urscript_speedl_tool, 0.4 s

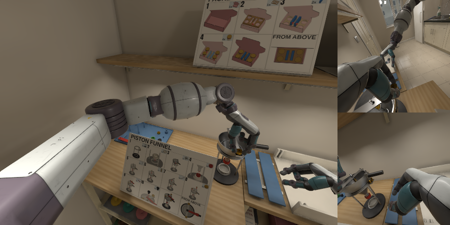R 492 520 330, -68 65 34, 46 0 89, 10, tips 21 37 153, 23 80 154, 8 54 93. L 303 429 397, -6 97 -25, -94 3 34, 8, tips 24 -37 153, 24 -75 154, 9 -55 79. Base. Camera 695, 0 52 85, 100 0 0

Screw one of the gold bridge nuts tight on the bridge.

speedl(in_tool([0.000, 0.000, 0.000, 0.00, 0.00, 0.00]), a=5) # right
rq_move(233) # right
set_thumb([0.000, 0.000, 0.000]) # right
set_index([0.000, 0.000, 0.000]) # right
set_middle([0.000, 0.000, 0.000]) # right
speedl(in_tool([0.001, -0.003, 0.001, -0.12, 0.02, 0.50]), a=5) # left
rq_move(255) # left
set_thumb([0.000, 0.000, 0.000]) # left
set_index([0.000, 0.000, 0.000]) # left
set_middle([0.000, 0.000, 0.000]) # left
set_base([0.000, 0.000, 0.000])
